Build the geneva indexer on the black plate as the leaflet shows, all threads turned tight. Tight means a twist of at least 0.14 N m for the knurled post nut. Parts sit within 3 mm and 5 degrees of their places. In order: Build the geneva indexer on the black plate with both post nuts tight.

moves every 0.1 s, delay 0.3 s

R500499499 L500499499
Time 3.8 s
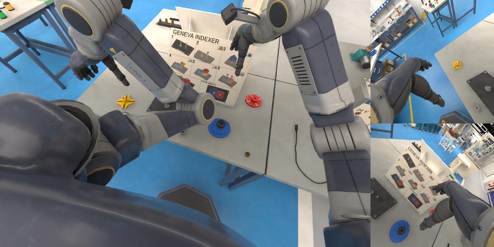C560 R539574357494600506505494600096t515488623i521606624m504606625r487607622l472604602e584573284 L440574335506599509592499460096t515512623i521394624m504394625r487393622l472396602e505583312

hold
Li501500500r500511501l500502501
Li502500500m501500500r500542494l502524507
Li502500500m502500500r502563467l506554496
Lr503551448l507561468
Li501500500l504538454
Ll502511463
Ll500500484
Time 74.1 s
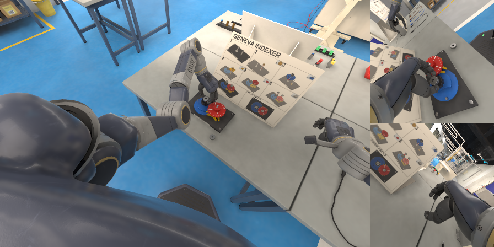C560 R626627315523594527539466586044t515518624i524576625m506576625r490540566l478539560e623556208 L522640369499600500413499550029t514475625i523431626m506431625r490457556l478458551e487602311

L499500500501449500500m501499501l501501503
L498500500500449500500r500500504l501502503e501516459
L499499500500450500500r500500502l501501503
L500500499500450501500r500500502
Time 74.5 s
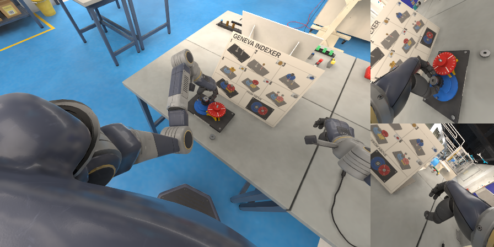C560 R626627315522594527539466586044t515518624i524576625m506576625r490540566l478539560e623556208 L522639369500600500403500477032t515477625i523429626m506430625r490459561l478460556e489613292

L500500499500449501500
L500499500501449500500r500500501l500500501
L499500500501449500500e519491487
L500500499500449501500
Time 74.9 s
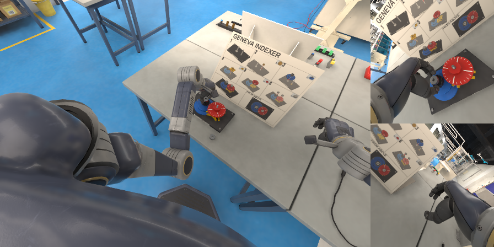C560 R626627315523594527539466586044t515518624i524576625m506576625r490540566l478539560e623556209 L522640369500600499447499415032t515477625i523429626m507429626r490459565l479461559e490617278

L501500499499449501500
L500500500500449501500
L499499500500449501500
L499498499500449501500
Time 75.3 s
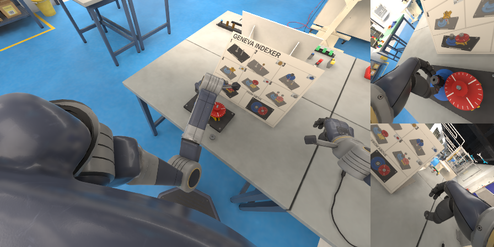C560 R626627315523594527539466586044t515518624i524576625m506576625r490540566l478539560e623556209 L522640369501600500522500402032t515477625i523429626m507429626r490459566l479461559e499611275

L499498500499449501500
L499498500499453500500
L499498500500460500500
L498498499500477500500
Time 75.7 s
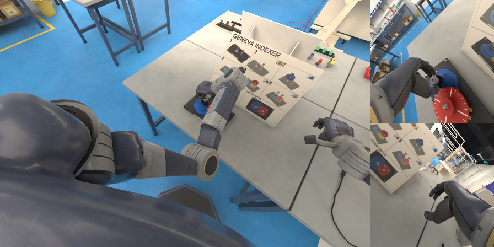C560 R626627315523594527539466586044t515518624i524576625m506576625r490540566l478539560e623556209 L522640369500600500584500446032t515477625i523429626m507429626r490459566l479461559e510597287

L498498499500492500500
hold
hold
L499500500500501500500t500495500i500505500m500505500
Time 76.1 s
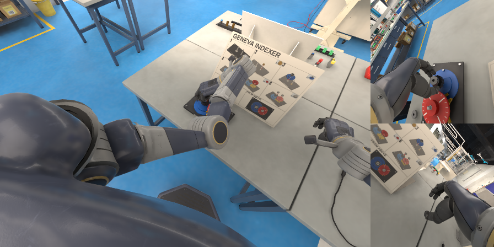C560 R626627315523594527539466586044t515518624i524576625m506576625r490540566l478539560e623556208 L522639369500600500600500491032t515477625i523429626m507429626r490459566l479461559e512588297

Lt500494500i500506500m500506500
L499500500500502500500t500494500i500506500m500506500
Lt501495499i500502499m500502499
L498500499500504499500t501490497i500503499m500504498r500500498l500499498
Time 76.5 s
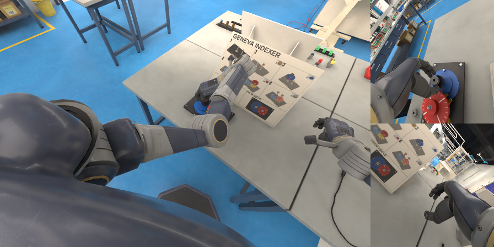C560 R626627315523594527539466586044t515518624i524576625m506576625r490540566l478539560e623556208 L522639369499600500600501491028t515475625i524432626m507432626r490459566l479461559e512588297

L498500499500510499500t501487496i499504498m499505497r500500497l501500497
L498499499500524500500t501486496i499505498l501499497e499517476
L498499500500537500500t501484495i499507498m500507497r500500497l501499497
L498499499500545500500t501482494i499509498m500508497r500500497
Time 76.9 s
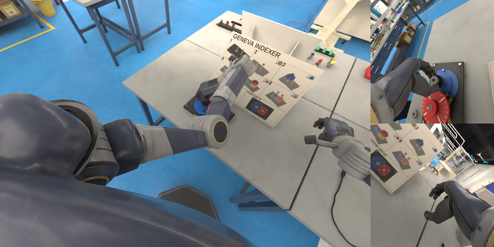C560 R626627315523594527539466586044t515518624i524576625m506576625r490540566l478539560e623556208 L522640369500600500599500485022t515472624i524435625m507435625r490459565l478461558e512591295

L498499499501549500500t501479493i499510497m500509497l500500498
L498499500501551500500i499511497r500499497l500500498
L499499500500551500500i499512497l500500498
L499499500500551500500i498511497r500499497l500499498e476521489
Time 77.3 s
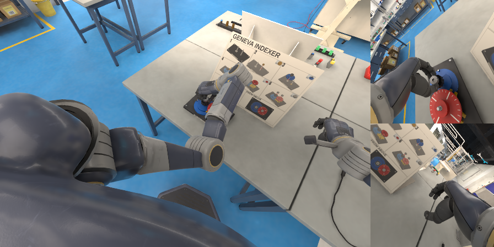C560 R626627315522594527539466586044t515518624i524576625m506576625r490540566l478539560e623556209 L522640369500600499575499433020t516470624i524434625m506436625r490459561l479460555e506605280

L499500500500551499500t500482494i498510497m500508497l500499498
L499500500500551499500t499483495i498508498m500507498r500499498
L499499500500551500500t499485496m500506498l500499499
L499499500500551500500t499486496i499507498r500499499
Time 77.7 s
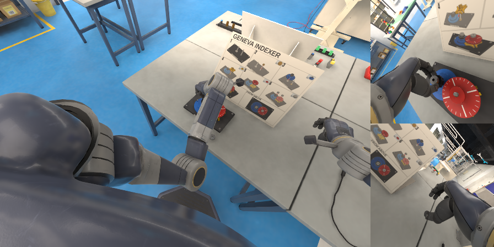C560 R626627315523594527539466586044t515518624i524576625m506576625r490540566l478539560e623556209 L522640369500600500506500400020t516470624i524435625m506436625r490458558l478459552e495615274

L499500499500551499500t499487496m500505498
L499500499499551499500t499488496i499506498m500504498e502489535
L499500499499552500500t499489497i499505498
L499499499500552499500
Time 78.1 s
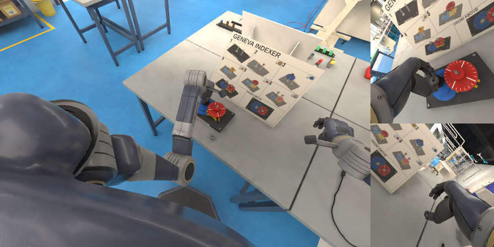C560 R626627315523594527539466586044t515518624i524576625m506576625r490540566l478539560e623556209 L522640369499600500434499424020t515471624i523435625m506436625r490457556l478458551e489616283

L499499499500551499500t500485496i499506498m500505498
L499499499499551500500t501482495i499508498m500507498
L499499499500550500500t501481494e497470543
L499499499500546499500i499508498
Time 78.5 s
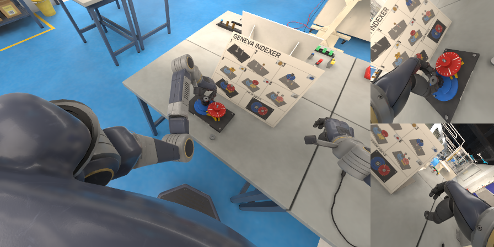C560 R626627315523594527539466586044t515518624i524576625m506576625r490540566l478539560e623556208 L522640369500600500400500493021t514472624i523435625m506436625r490457556l478458551e489609301

L499499499500540499500m500507497
L499499499500524500500t500483495
Lt500484495i499507498m500506497
Lt500485496m500506498
